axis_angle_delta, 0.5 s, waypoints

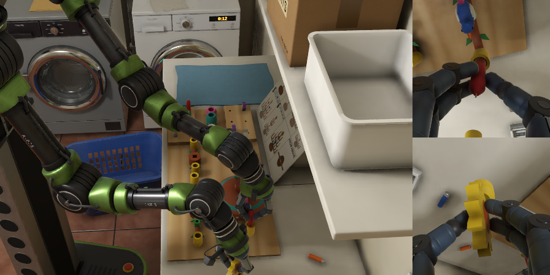R 653 -298 171, 9 13 -99, -82 58 0, 11, tips 0 -15 146, 12 11 146, -12 14 146. L 677 -118 160, -5 -1 -100, 99 -11 -4, 5, tips 0 11 145, 12 -11 146, -12 -10 147. Base. Camera 707 -1022 1233, -13 74 -66, 99 17 0

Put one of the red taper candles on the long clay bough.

right position: 0.0 0.0 0.0; gripper: 0.0; thumb: 0.0 2.2 -1.0; index: 0.0 -1.5 -0.7; middle: 0.0 -1.9 -0.8
left position: 0.1 0.0 -0.7; rotation: -0.58 -0.79 0.20 0.1; gripper: 0.0; thumb: 0.0 -0.9 -0.4; index: 0.0 0.6 -0.3; middle: 0.0 0.7 -0.3
base: 0.0 0.0 0.0
